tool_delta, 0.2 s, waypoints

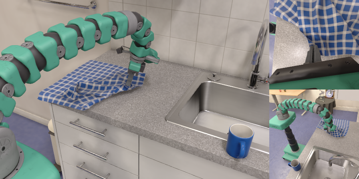R -32 649 1146, -30 95 2, 8 0 100, 2. Camera 713, 0 51 86, 100 1 0

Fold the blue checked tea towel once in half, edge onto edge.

R518506490496498503502
